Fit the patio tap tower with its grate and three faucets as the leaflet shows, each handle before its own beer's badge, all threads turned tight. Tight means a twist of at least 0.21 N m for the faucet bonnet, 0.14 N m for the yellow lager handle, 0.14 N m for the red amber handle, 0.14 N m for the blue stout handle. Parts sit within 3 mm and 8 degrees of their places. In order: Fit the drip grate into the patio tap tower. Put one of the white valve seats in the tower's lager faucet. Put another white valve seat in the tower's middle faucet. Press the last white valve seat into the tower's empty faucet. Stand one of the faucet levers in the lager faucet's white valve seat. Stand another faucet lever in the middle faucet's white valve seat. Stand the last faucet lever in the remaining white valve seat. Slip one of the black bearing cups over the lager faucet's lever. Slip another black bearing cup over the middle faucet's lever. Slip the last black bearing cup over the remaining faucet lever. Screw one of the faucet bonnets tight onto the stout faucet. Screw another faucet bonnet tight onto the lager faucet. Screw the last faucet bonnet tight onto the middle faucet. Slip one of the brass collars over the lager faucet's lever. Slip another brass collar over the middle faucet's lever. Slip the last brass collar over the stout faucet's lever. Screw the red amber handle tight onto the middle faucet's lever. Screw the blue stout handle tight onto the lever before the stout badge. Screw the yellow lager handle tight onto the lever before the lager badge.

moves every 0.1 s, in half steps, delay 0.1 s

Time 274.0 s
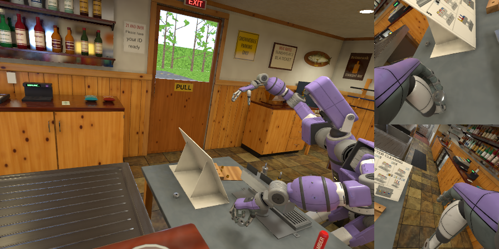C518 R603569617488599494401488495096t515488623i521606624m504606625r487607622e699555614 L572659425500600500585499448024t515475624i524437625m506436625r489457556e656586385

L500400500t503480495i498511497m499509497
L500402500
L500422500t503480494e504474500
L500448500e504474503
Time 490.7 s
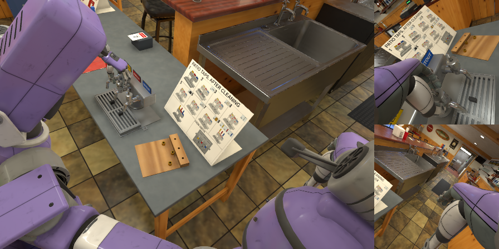C549 R571584302512597519568478570096t515488623i521606624m504606625r488607622e520607258 L438669457499600496401499513033t515477624i524429625m506429625r490460566e349615430

L499500498499410498500
L502500499499408498500
L502500499502406499500
L501498502502400499500e533486522
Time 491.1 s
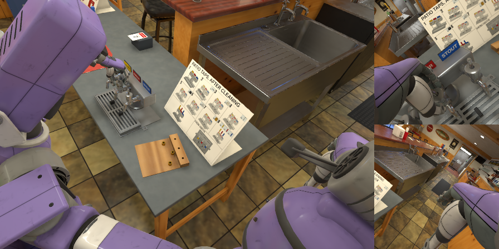C549 R571584302512597519568478570096t515488623i521606624m504606625r488607622e520607258 L438669457502600496417500445033t515477624i524429625m506429625r490460566e344617426

L501498502502392499500
Re501500498 L501500502500388500500e582468541
L500502500501382502500
L498498501501382502500e615466540
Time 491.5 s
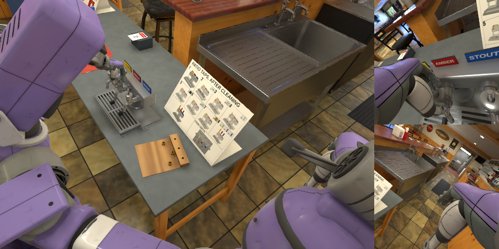C549 R571584302512597519568478570096t515488623i521606624m504606625r488607622e520607258 L438669457505600499475500403033t515477624i524429625m506429625r490460566e354613432

L498502499501382502500
L498500499501380504500e617480523
Re499498496 L499502498499382504500e608482515
L501500498499382502500e599472505
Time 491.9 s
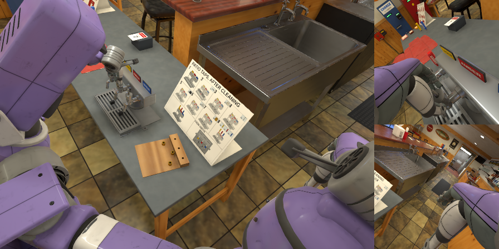C549 R571584302512597519568478570096t515488623i521606624m504606625r488607622e520607258 L437669457504600503554500416034t515478624i524429625m506429625r490460566e375608438

L499496498499394502500
L499496498499428502500
L499502498499464502500
L500500500500480500500
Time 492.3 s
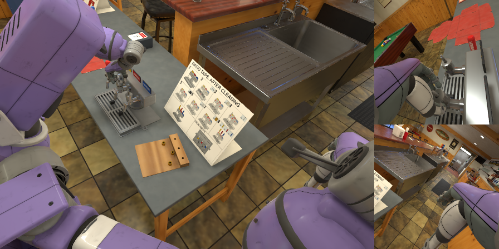C549 R572584302512597519568478570096t515488623i521606624m504606625r488607622e519606257 L437668457501600504596501471034t515478624i524429625m506429625r490460566e390606439

L500500500500482500500
L500500500500484500500
L500500500500484500500
L505504495498486501500t501499500
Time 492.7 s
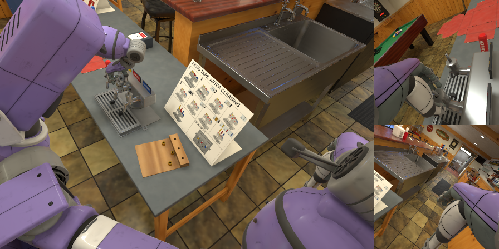C549 R571584302512597519568478570096t515488623i521606624m504606625r488607622e519606257 L437668457500600504599501485034t515478624i524429625m506429625r490460566e392606439

Re502500499 L506506492496488501500e537430483
L500500500500486500500e546392472
L492488508504486499500
L491492507
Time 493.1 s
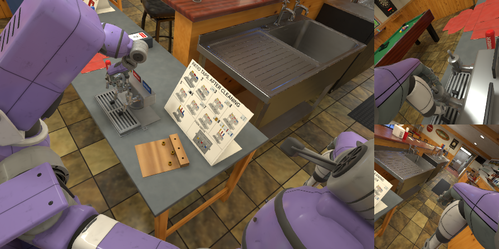C549 R571584302512597519568478570096t515488623i521606624m504606625r488607622e520606258 L438669456499600503600501494033t515477624i524429626m506429625r490460566e398596436

hold
hold
hold
Lt499500500
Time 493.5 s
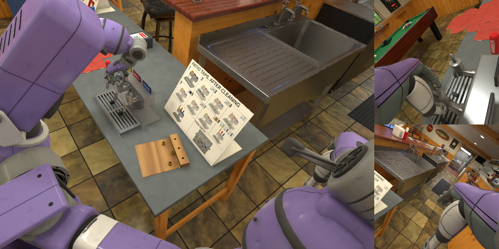C549 R571584302512597519568478570096t515488623i521606624m504606625r488607622e520606258 L437668457500600504600501497034t515477624i524429625m506429625r490460566e398593435

Le503492497
L500502500
Lt500499500
L499502498
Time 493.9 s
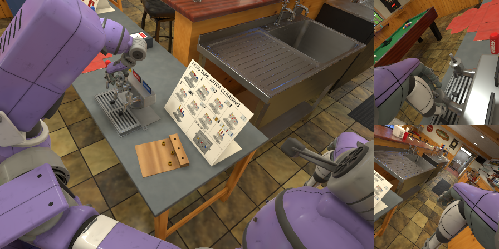C549 R571584302512597519568478570096t515488623i521606624m504606625r488607622e520606258 L437668457500600504600501497034t515478624i524429625m506429625r490460566e399592435

hold
Li500502500
Li500506500m500504501
hold
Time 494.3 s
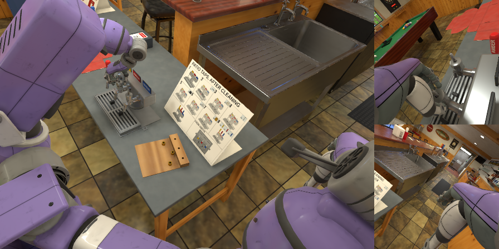C549 R571584302512597519568478570096t515488623i521606624m504606625r488607622e520606258 L437669457499600504600501497033t515478625i524430625m506429625r490460566e399592435

Li500506500m500505500
Li500506500m500506500
Li500506500m500506500
Li499500500m500503500
Lt501490498i499504498m500503498
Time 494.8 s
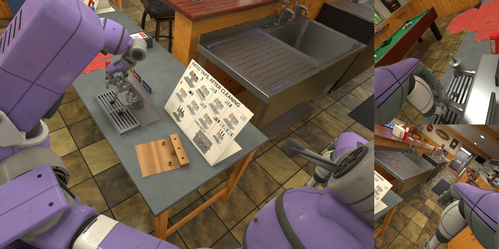C549 R571584302512597519568478570096t515488623i521606624m504606625r488607622e520606258 L437669457499600504600501497027t515478625i525437626m506436626r490460566e399592435

L502500499500502500500t501480495i498509497m500507496r500500497
L500500500500534500500t502472491i498514495m499511494e483506505
L501500502500580500500t502474492r500500497e453512509
L501500502500610500500t502474492i497515495m500512495r500500497e427522512
L500500500500618500500e408532511
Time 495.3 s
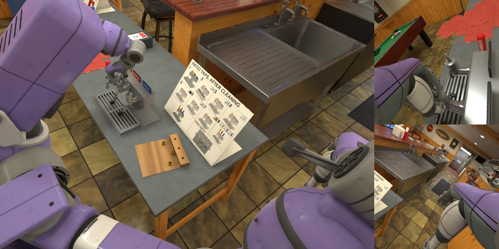C549 R572584302512597519568478570096t515488623i521606624m504606625r488607622e520606258 L437669457500600504598501481024t515475624i524437626m506437625r490460563e395593436

L500500500500618500500r500500497e394542507
L502502499499622498500e379556499
L502500499499620498500i498515495m499512495r500499497e376564487
L500500500500620500500
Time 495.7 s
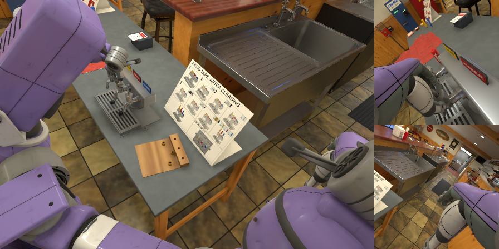C549 R572584302512597519568478570096t515488623i521606624m504606625r488607622e520606258 L438669457503600502543501410024t515475624i524437626m507436625r490460559e374601437

L500500500500618500500
L501500498500618500500r500499498
L501500498498612499500
L499502498498604499500
